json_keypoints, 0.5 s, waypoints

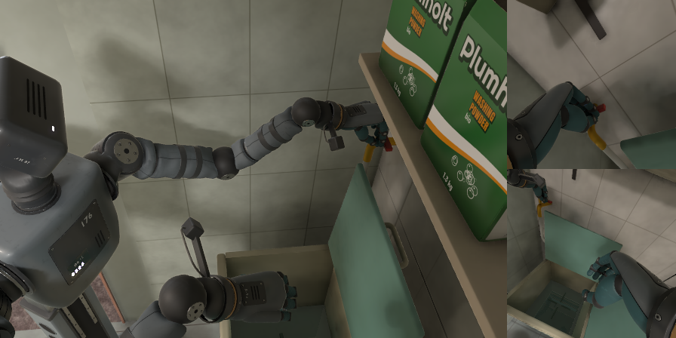R 447 60 1172, -10 34 -93, 84 53 11, 30, tips 15 25 124, 21 69 125, 4 69 125, -13 70 121, -28 72 109. L 540 535 1167, 43 30 -85, -64 -56 -52, 0, tips 13 -38 124, 21 -43 123, 4 -44 122, -12 -50 121, -27 -53 109. Camera 585 -285 1881, -29 62 -73, 91 42 0
{"right": {"points": [459.0, 18.8, 1284.0, 426.5, 46.7, 1169.2, 468.1, 73.1, 1174.5], "thumb": [14.6, 24.7, 124.1], "index": [21.1, 69.4, 125.5], "middle": [3.9, 69.1, 125.2], "ring": [-12.6, 69.6, 121.5], "little": [-27.7, 71.9, 109.5]}, "left": {"points": [488.6, 498.9, 1269.6, 533.5, 529.4, 1162.1, 546.3, 540.7, 1172.5], "thumb": [12.7, -38.4, 123.9], "index": [20.9, -43.4, 122.8], "middle": [4.1, -44.4, 122.3], "ring": [-12.1, -49.7, 121.2], "little": [-27.3, -52.9, 109.1]}}

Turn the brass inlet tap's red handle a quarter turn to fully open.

{"right": {"points": [462.1, 18.6, 1283.3, 429.2, 46.5, 1168.6, 470.7, 72.8, 1173.7], "thumb": [14.7, 24.9, 124.2], "index": [21.8, 69.2, 125.5], "middle": [3.9, 69.3, 125.3], "ring": [-12.6, 69.6, 121.4], "little": [-26.9, 71.3, 109.5]}, "left": {"points": [495.4, 497.3, 1266.5, 541.2, 527.3, 1159.3, 554.1, 538.6, 1169.8], "thumb": [13.7, -40.8, 122.0], "index": [22.9, -51.1, 125.1], "middle": [3.6, -49.7, 125.2], "ring": [-12.3, -50.4, 121.7], "little": [-28.0, -53.4, 109.3]}}
